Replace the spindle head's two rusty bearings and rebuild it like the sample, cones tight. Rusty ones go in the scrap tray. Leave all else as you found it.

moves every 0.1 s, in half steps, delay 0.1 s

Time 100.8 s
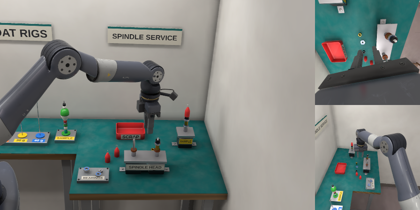C528 R501693563500600500533500406031e434609519

R453482424
R461508438
R476534462
R491550488499500502503
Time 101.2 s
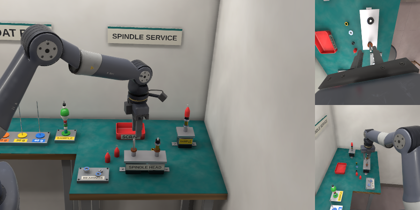C528 R491689548500600500533500406031e425596509

R498558499
R498558499
R498548499
R498536499
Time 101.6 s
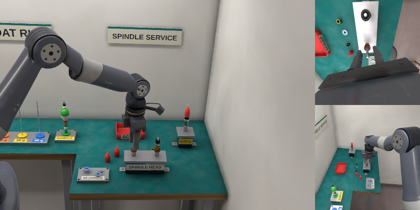C528 R490701546499600500533500406034e428599511

R498522499
R499512497
R499504497
hold
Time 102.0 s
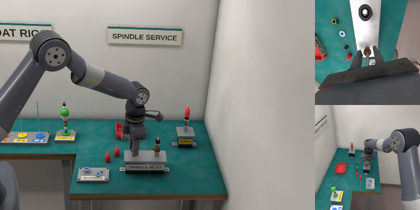C528 R490707546499600500533500406034e430602512

R498498499
R498496499501500498476
hold
R498498499500500500500
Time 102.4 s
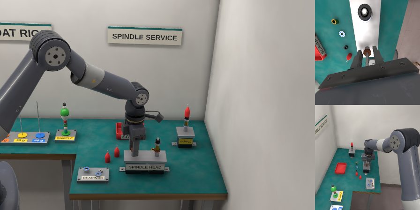C528 R490708546500600500533500406028e430601512

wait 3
R499498497
R499492497
R499484497
hold
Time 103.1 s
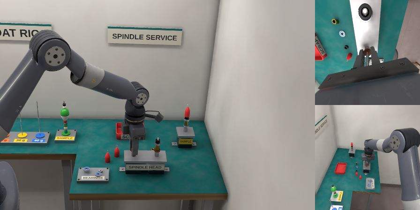C528 R490707547500600500533500406020e430601512

R499482497
hold
hold
R501486498500454500500
